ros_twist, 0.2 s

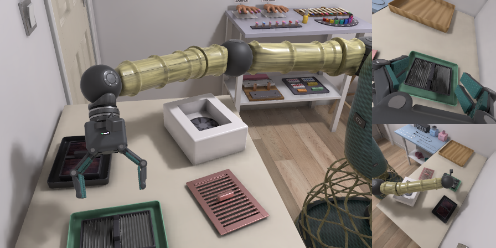R 936 318 907, -7 71 -70, 99 10 0, 109. Camera 844 818 1392, -9 -83 -55, -99 11 0

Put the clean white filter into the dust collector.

twist: {linear: {x: -0.005, y: 0.078, z: -0.092}, angular: {x: 0.00, y: 0.00, z: 0.00}}
gripper: {position: 0.074}
